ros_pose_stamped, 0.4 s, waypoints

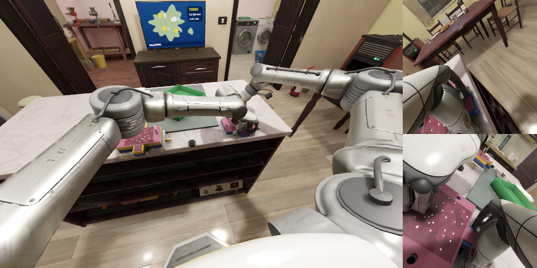R 619 -381 3, 1 0 -100, 14 99 0, 23, tips 15 23 122, 17 76 123, 7 48 68, -11 46 60. L 486 -366 4, 0 -1 -100, 13 99 -1, 24, tips 15 -22 122, 17 -77 124, 7 -48 68, -11 -47 60. Base. Head -19 46. Camera 132 -29 468, 66 -22 -72, -32 -95 0
right_pose: {position: {x: 0.6185, y: -0.3813, z: 0.0032}, orientation: {x: 0.069, y: 0.998, z: 0.001, w: 0.003}}
right_gripper: {position: 0.0226}
right_thumb: {thumb_x: 0.0153, thumb_y: 0.0235, thumb_z: 0.1219}
right_index: {index_x: 0.0173, index_y: 0.0761, index_z: 0.1228}
right_middle: {middle_x: 0.0067, middle_y: 0.0485, middle_z: 0.0679}
right_ring: {ring_x: -0.0107, ring_y: 0.0462, ring_z: 0.0601}
left_pose: {position: {x: 0.4861, y: -0.3658, z: 0.0041}, orientation: {x: 0.067, y: 0.998, z: -0.003, w: 0.002}}
left_gripper: {position: 0.0239}
left_thumb: {thumb_x: 0.0150, thumb_y: -0.0223, thumb_z: 0.1224}
left_index: {index_x: 0.0173, index_y: -0.0766, index_z: 0.1236}
left_middle: {middle_x: 0.0068, middle_y: -0.0483, middle_z: 0.0679}
left_ring: {ring_x: -0.0108, ring_y: -0.0471, ring_z: 0.0602}
base: {forward: 0.0000, left: 0.0000, turn_left: 0.000}
head: {pan: -0.325, tilt: 0.798}

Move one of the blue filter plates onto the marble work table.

right_pose: {position: {x: 0.6191, y: -0.3808, z: 0.0011}, orientation: {x: 0.074, y: 0.997, z: 0.000, w: -0.002}}
right_gripper: {position: 0.0318}
right_thumb: {thumb_x: 0.0140, thumb_y: 0.0176, thumb_z: 0.1217}
right_index: {index_x: 0.0162, index_y: 0.0840, index_z: 0.1236}
right_middle: {middle_x: 0.0067, middle_y: 0.0470, middle_z: 0.0781}
right_ring: {ring_x: -0.0107, ring_y: 0.0445, ring_z: 0.0679}
left_pose: {position: {x: 0.4864, y: -0.3660, z: 0.0042}, orientation: {x: 0.070, y: 0.998, z: -0.004, w: 0.000}}
left_gripper: {position: 0.0297}
left_thumb: {thumb_x: 0.0141, thumb_y: -0.0190, thumb_z: 0.1225}
left_index: {index_x: 0.0160, index_y: -0.0839, index_z: 0.1236}
left_middle: {middle_x: 0.0068, middle_y: -0.0478, middle_z: 0.0771}
left_ring: {ring_x: -0.0107, ring_y: -0.0454, ring_z: 0.0676}
base: {forward: -0.0001, left: 0.0001, turn_left: 0.000}
head: {pan: -0.324, tilt: 0.798}
